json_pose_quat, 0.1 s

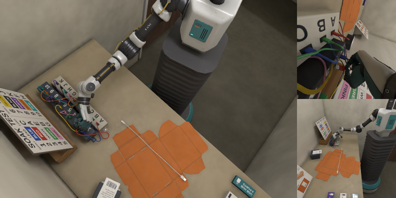R 672 -346 928, 89 -22 -41, 22 97 -5, 0, tips 14 39 106, 19 52 108, 7 44 64, -10 42 57, -22 41 52. Base. Camera 819 22 2041, -40 -10 -91, -46 88 11
{"arm": {"position": [0.672, -0.346, 0.928], "rotation": [0.537, 0.078, 0.836, -0.082], "gripper": 0.000, "thumb": [0.014, 0.039, 0.106], "index": [0.019, 0.052, 0.108], "middle": [0.007, 0.044, 0.064], "ring": [-0.010, 0.042, 0.057], "little": [-0.022, 0.041, 0.052]}, "base": [0.000, 0.000, 0.000]}

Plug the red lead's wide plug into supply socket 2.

{"arm": {"position": [0.671, -0.346, 0.935], "thumb": [0.018, 0.044, 0.104], "index": [0.020, 0.048, 0.106], "little": [-0.021, 0.042, 0.052]}}
